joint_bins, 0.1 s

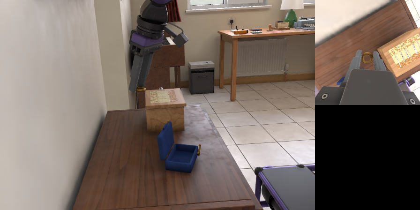R joints -13 45 -14 70 -4 51 41, 696 0 924, 28 -21 -94, -57 -82 1, 27. Torso joints 47. Camera 663 710 1115, -2 -94 -33, -100 4 -5

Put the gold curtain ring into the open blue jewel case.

121 120 129 143 125 120 127 67 128
